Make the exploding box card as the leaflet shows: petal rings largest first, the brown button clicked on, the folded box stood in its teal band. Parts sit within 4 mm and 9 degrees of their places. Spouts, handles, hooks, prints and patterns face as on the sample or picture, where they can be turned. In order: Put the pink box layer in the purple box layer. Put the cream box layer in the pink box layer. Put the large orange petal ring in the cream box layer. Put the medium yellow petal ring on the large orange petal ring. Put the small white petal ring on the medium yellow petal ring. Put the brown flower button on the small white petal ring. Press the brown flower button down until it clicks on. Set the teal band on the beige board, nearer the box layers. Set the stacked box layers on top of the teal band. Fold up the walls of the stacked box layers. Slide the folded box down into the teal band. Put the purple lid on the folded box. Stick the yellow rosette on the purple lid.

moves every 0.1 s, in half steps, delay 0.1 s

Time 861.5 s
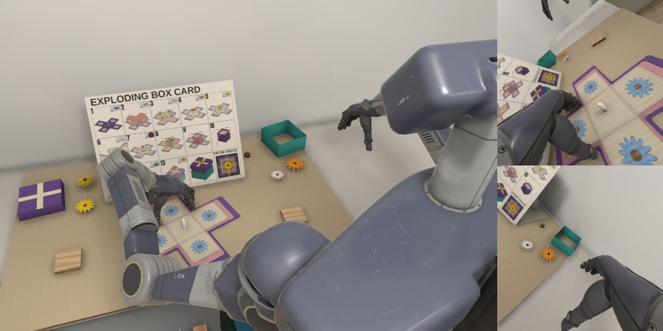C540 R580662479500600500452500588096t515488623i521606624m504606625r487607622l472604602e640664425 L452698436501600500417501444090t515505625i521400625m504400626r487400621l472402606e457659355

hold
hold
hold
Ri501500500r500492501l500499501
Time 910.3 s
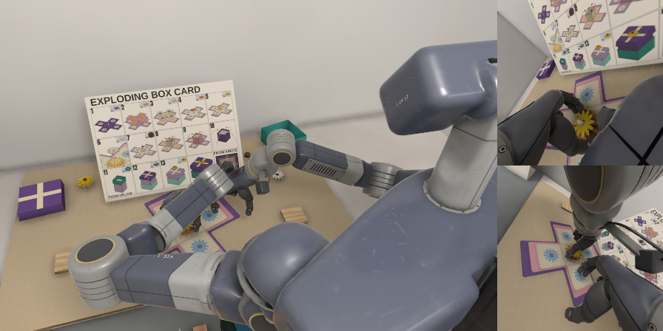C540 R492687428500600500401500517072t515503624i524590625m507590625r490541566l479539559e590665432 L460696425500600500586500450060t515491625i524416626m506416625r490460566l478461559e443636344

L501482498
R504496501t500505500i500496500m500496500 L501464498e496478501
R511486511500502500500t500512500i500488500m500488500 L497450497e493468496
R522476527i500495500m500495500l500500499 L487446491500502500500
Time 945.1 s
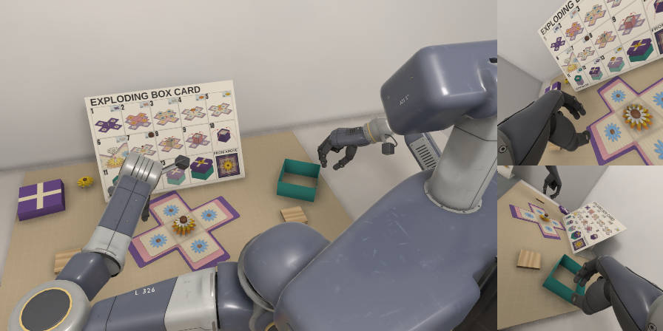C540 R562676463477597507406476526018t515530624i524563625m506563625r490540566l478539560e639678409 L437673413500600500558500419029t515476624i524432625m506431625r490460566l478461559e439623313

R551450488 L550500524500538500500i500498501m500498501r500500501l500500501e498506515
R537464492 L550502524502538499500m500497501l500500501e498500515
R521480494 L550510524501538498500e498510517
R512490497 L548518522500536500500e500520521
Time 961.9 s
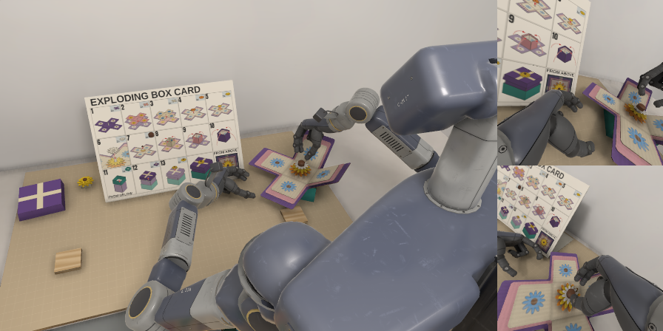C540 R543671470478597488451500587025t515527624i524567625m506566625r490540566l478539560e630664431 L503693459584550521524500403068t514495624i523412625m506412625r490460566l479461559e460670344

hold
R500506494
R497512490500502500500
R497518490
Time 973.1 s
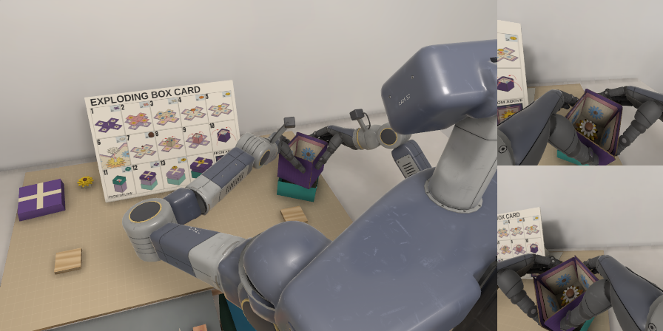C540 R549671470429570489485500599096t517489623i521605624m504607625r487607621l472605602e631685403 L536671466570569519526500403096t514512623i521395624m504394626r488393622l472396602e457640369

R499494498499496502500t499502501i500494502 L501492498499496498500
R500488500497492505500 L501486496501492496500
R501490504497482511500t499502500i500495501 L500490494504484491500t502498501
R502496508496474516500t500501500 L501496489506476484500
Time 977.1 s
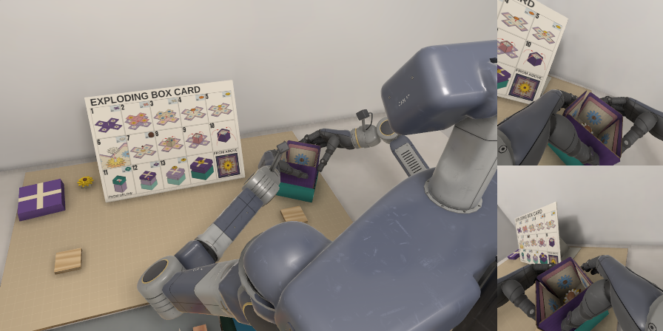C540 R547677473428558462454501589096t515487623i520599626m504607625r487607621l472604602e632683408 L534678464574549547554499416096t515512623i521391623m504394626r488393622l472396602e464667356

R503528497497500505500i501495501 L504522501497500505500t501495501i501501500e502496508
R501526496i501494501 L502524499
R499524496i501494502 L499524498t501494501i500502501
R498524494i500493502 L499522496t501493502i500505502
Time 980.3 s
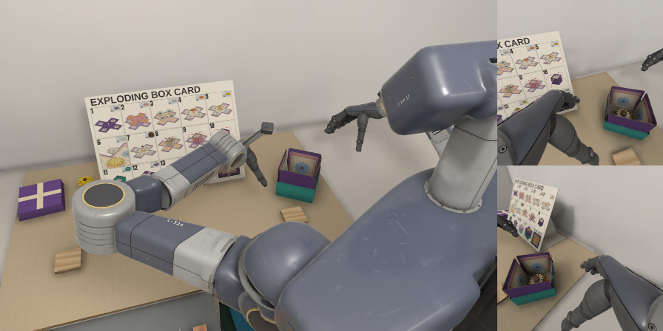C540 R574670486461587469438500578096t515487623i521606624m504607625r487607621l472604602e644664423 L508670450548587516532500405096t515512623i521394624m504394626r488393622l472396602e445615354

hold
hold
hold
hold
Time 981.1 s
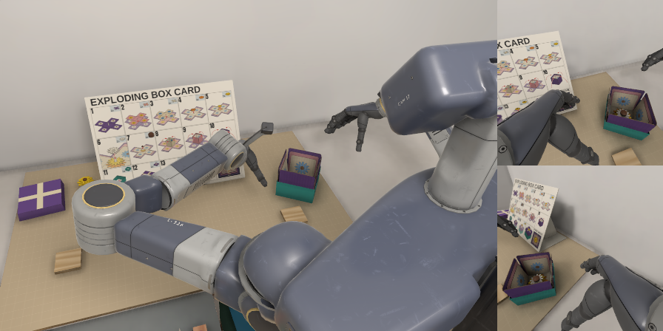C540 R574670486461587469438500578096t515487623i521606624m504607625r487607621l472604602e644664423 L508670450548587516532500405096t515512623i521394624m504394626r488393622l472396602e445615354

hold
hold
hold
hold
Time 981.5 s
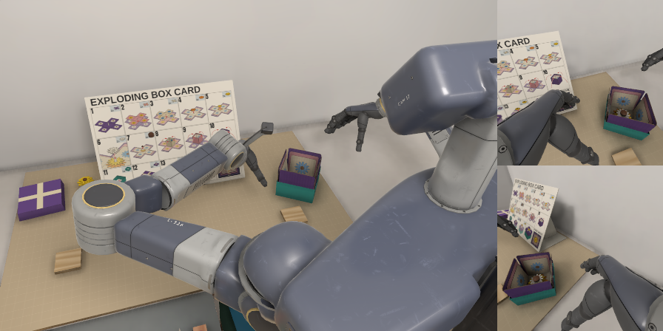C540 R574670486461587469438500578096t515487623i521606624m504607625r487607621l472604602e644664423 L508670450548587516532500405096t515512623i521394624m504394626r488393622l472396602e445615354

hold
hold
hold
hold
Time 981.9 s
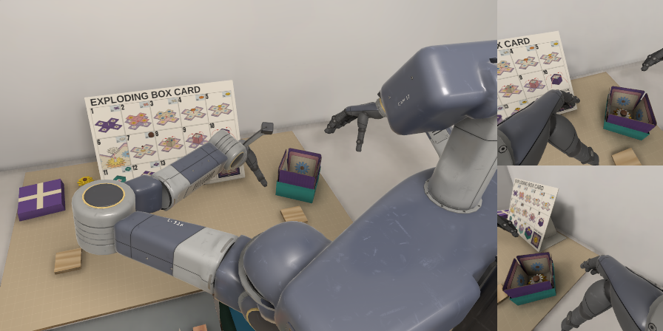C540 R574670486461587469438500578096t515487623i521606624m504607625r487607621l472604602e644664423 L508670450548587516532500405096t515512623i521394624m504394626r488393622l472396602e445615354

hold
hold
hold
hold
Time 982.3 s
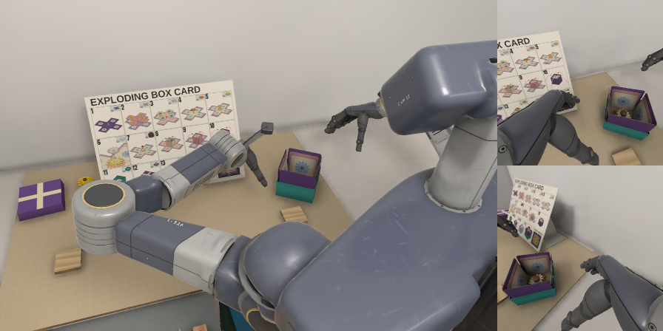C540 R574670486461587469438500578096t515487623i521606624m504607625r487607621l472604602e644664423 L508670450548587516532500405096t515512623i521394624m504394626r488393622l472396602e445615354

L496498495 B500500498
L494498493500498500500 B500500496
L492498492 B500500494
L487500491500498500500 B500500493
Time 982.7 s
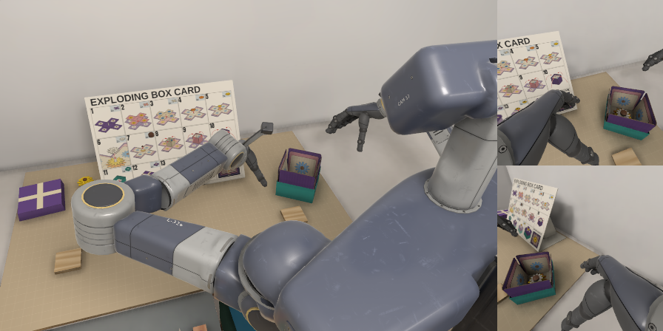C540 R575670486461587469438500579096t515487623i521606624m504607625r487607621l472604602e644664422 L508670450548587516532500405096t515512623i521394624m504394626r488393622l472396602e445615354

L485500490500496500500 B500500491
L482498486500494500500 B500500489
L479498485500494500500 B500500487
L477498484501494502500e492492479 B500500486
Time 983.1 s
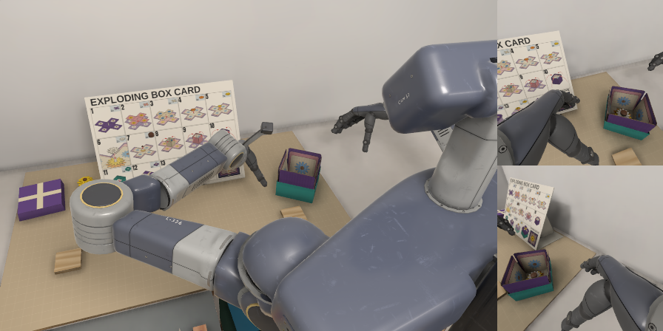C540 R580670486460587470441500581096t515487623i521606624m504607625r487607621l472604602e647664420 L508670450548587516532500405096t515512623i521394624m504394626r488393622l472396602e444615354

L474500482500494500500e492494477 B500500485
L472500483500494500500e492500477 B500501483
L470500481500492500500e491496474 B500501481
L467500478500492500500 B500500480
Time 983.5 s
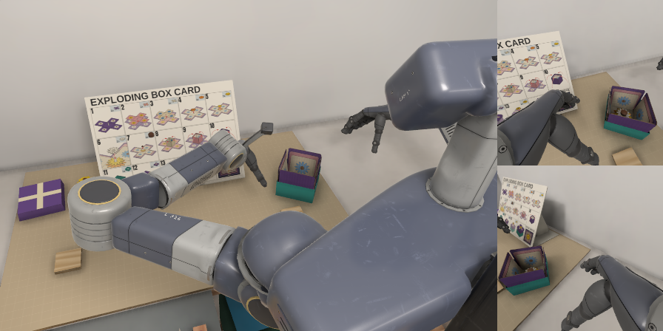C540 R588670485458587472445500583096t515487623i521606624m504607625r487607621l472604602e651663416 L508670450547587516532500405096t515512623i521394624m504394626r488393622l472396602e443614355

L465498477500492500500 B500500480
L465498479500492500500 B500500479
L465500477500490500500 B500500478
L462500475500490500500e490494465 B501500477
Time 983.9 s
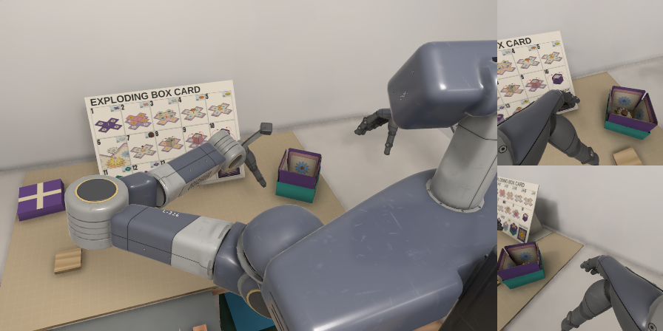C540 R597670484457587475450500587096t515487623i521606624m504607625r487607621l472604602e656664411 L507670450547587516532500405096t515512623i521394624m504394626r488393622l472396602e442614355

L462498475500490500500 B501500476
L460498476500490500500 B500500476
L462500475500490500500 B500501476
L462500473500490500500 B500501476
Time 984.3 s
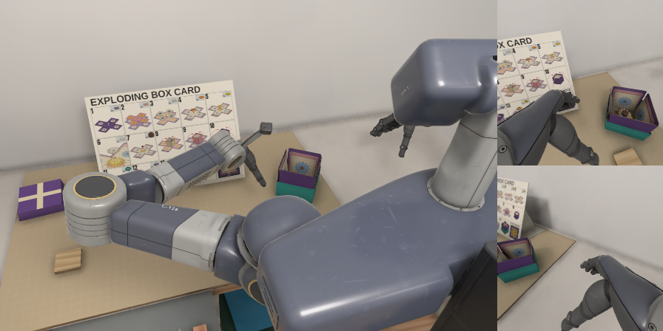C540 R607670482455587478456500590096t515487623i521606624m504607625r487607621l472604602e661664405 L507670450547587516533500405096t515512623i521394624m504394626r488393622l472396602e441613356

L460500474500492500500e491492459 B500500476
L460498476500492500500 B500500476
L465498477500490500500 B500500477
L465500477500490500500 B500500477
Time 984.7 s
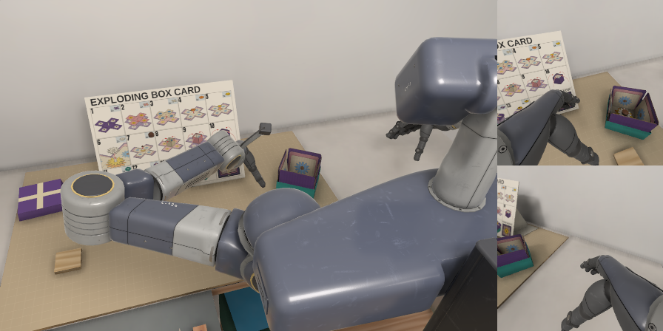C540 R617670478454587481463500593096t515487623i521606624m504607625r487607621l472604602e666664398 L507670449547587516532500405096t515512623i521394624m504394626r488393622l472396602e440612356

L463500477500490500500 B500500478
L467498478500492500500e495494466 B500501479
L467498478500492500500e498492469 B500500480
L469500479500492500500e495496468 B500500481
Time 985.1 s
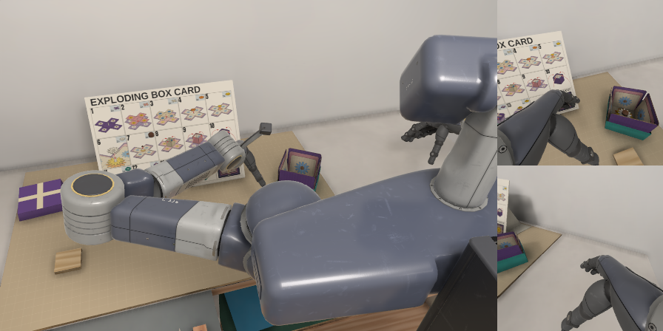C540 R628670474452587485470500595096t515487623i521606624m504607625r487607621l472604602e670664391 L507670449547587516533500405096t515512623i521394624m504394626r488393622l472396602e440612357

L472500481500494500500e495498468 B500500482
L474498482500494500500e499496473 B500500483
L475498484500494500500 B500500485
L477500486500494500500 B500500486
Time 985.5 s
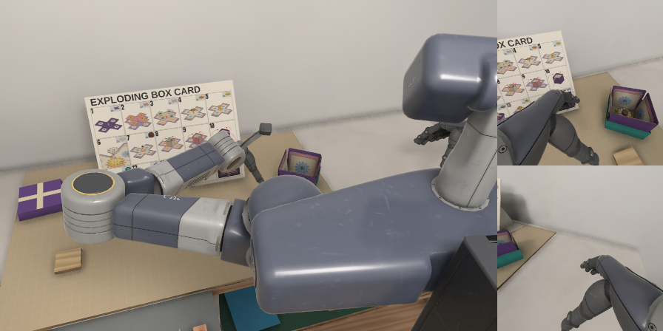C540 R636670471452587487475500597096t515487623i521606624m504607625r487607621l472604602e673664385 L507670449547587516533500405096t515512623i521394624m504394626r488393622l472396602e441611356

L480500487500494500500 B500501488
L482500488 B500500490
L485498490500498500500 B500500492
L490498492500498500500 B500500493
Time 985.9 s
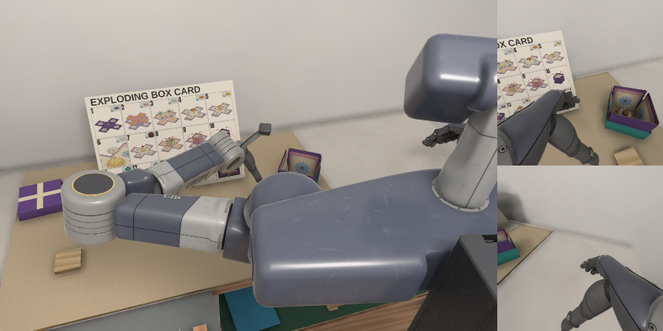C540 R640670468451587489478500598096t515487623i521606624m504607625r487607621l472604602e675664382 L506670449548586516533500405096t515512623i521394624m504394626r488393622l472396602e441611356

L494498493501498502500 B500500495
B500500497
L497500497
hold
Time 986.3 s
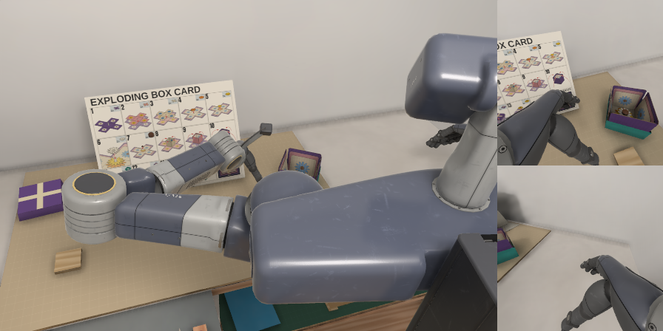C540 R642670467451587490480500598096t515487623i521606624m504607625r487607621l472604602e676664380 L507670449547587516532500405096t515512623i521394624m504394626r488393622l472396602e441611356

hold
hold
hold
hold
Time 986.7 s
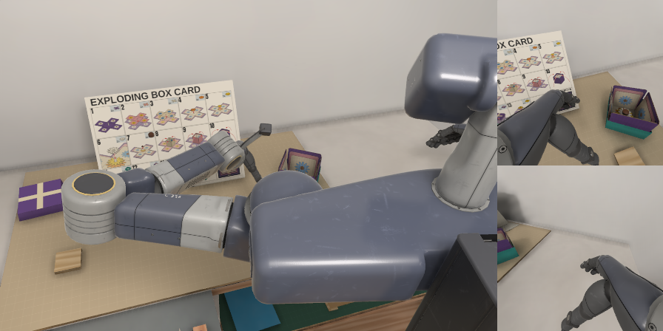C540 R642670467451587490480500598096t515487623i521606624m504607625r487607621l472604602e676664380 L506670449547587516532500405096t515512623i521394624m504394626r488393622l472396602e441611356

hold
hold
Lt500501500i500499500
Lt500506498i500493497m500496498r500499499l500499500
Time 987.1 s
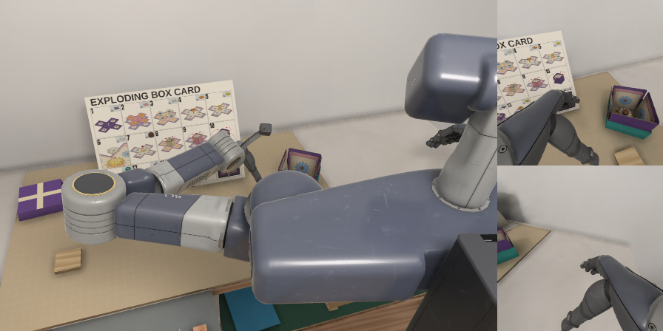C540 R642670467451587490480500598096t515487623i521606624m504607625r487607621l472604602e676664380 L506670449547587516532500405096t515512623i521394624m504394626r488393622l472396602e441611356

Lt499512494i500485492m500490494r500493496l499496497
Lt500518488i500479485m500481487r500486491l499492494
Lt500517487i500483487m500480486r500484489l498483486
Lt501511491i500490491m500488490r500485488l498481483
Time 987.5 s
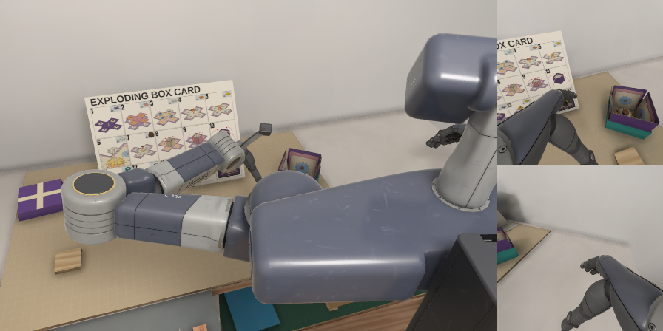C540 R642670467451587490480500598096t515487623i521606624m504607625r487607621l472604602e676664380 L506670449547587516532500405096t515528614i521378615m504379616r488383615l472392600e441611356

Lt500506495i500495495m500494495l498487487
Lt499502498i500498497m500498498r500494495
Li500499498l499497496
L491498498501500502500t500496504i500506505m500505505r500504504l502505506
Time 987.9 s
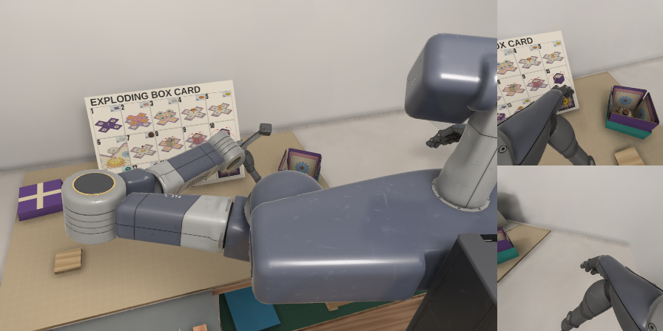C540 R642670467451587490480500598096t515487623i521606624m504607625r487607621l472604602e676664380 L506670449547587516532500405096t515536607i521371608m504370609r487371605l470377586e441611356

L475496499498500507500i500504504m500506505
L451496501495502512500t501495504i500505504m500506504r500505504
L424494504495504518500t501496503i500505504m500506504r500505504
L406494505493502521500t500496502m500504503
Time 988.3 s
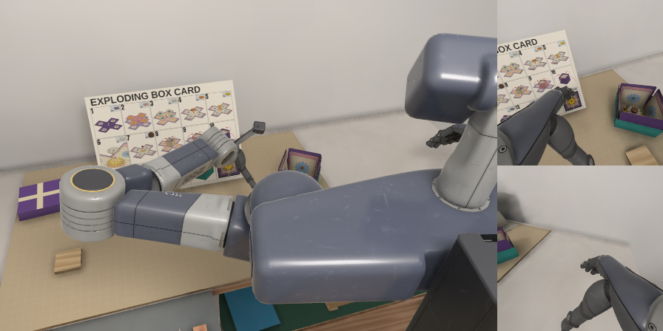C540 R642670467451587490480500598096t515487623i521606624m504607625r487607621l472604602e676664380 L498670450541590514531500405096t515532612i521376612m504376614r488375610l472384593e442608354

L399496501494500522500
L395498496493498521500t500497502r500501501
L395502489495494518500t500497502i500504502m500502501
L398506483496490516500t500501499i500501500m500500501e502498470
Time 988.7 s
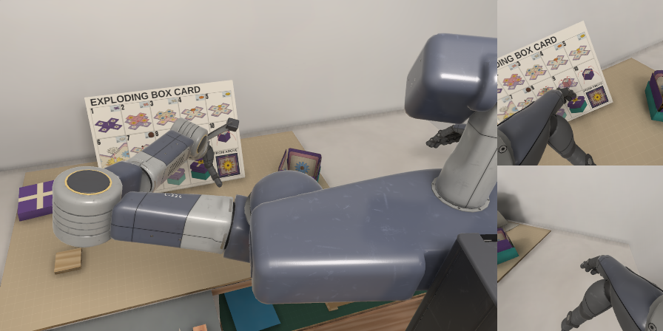C540 R642670467451587490480500598096t515487623i521606624m504607625r487607621l472604602e676664380 L475669450527596509532500405096t515527614i521380615m504379616r488378612l472384593e442603349

L398510476495488512500t500498501i500503501m500501500e502500468
L399510472496484509500t500499500i500498499m500499499e502504470
L400512469498482509500t500499501e503506472
L398512470498484509500m500499500e503504474
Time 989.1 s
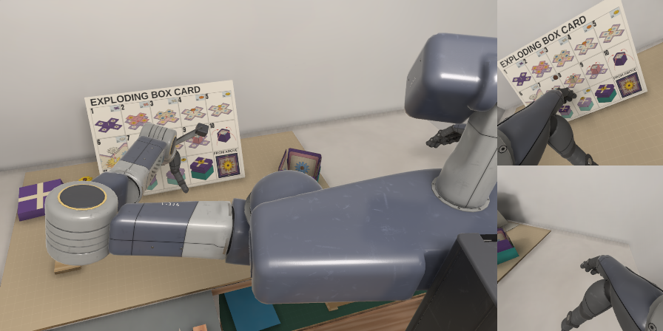C540 R642670467451587490480500598096t515487623i521606624m504607625r487607621l472604602e676664380 L453672445518598508542500409096t515525615i521381616m504380616r488379613l472384593e443604341

L399512472496484509500e502506483
L399512472496482509500e501508487
L401512471496482507500e499510490
L399512472496484507500e498512494
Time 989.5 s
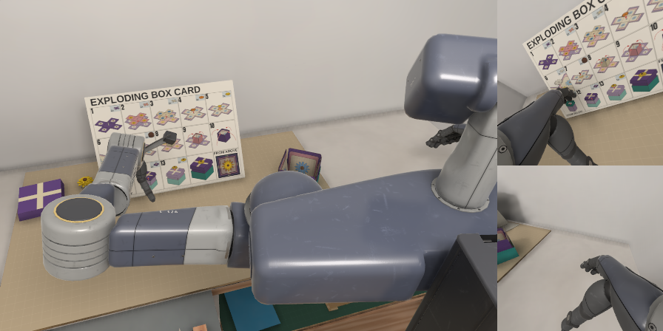C540 R642670467451587490480500598096t515487623i521606624m504607625r487607621l472604602e676664380 L430675439510599508553501415096t515526615i521380615m504379616r488379613l472384593e443605336

L398516476498484507500e497516503
L400520482498482507500e494522514
L400524490500482506500e491532521
L400528499501484504500
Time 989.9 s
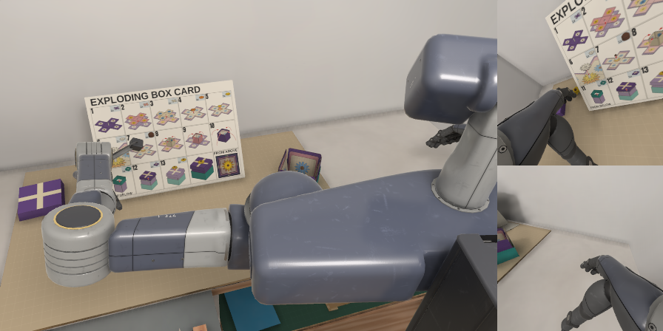C540 R642670467451587490480500598096t515487623i521606624m504607625r487607621l472604602e676664380 L407679435505600506563502423096t515526615i521380615m504379616r488379613l472384593e442609336

L402534506501484504500
L405536510501484504500
L410534510501486504500
L424526511503488503500
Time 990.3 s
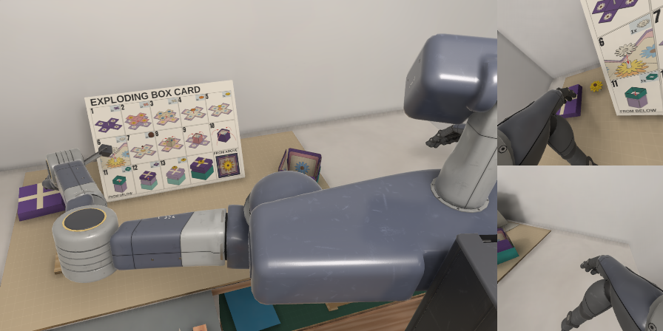C540 R642670468451587490480500598096t515487623i521606624m504607625r487607621l472604602e676664380 L386687436503600507572503431096t515526615i521380615m504379616r488379613l472384593e440620345

L444520507503490503500
L464512504
L480504501501498502500
L492502500501498502500
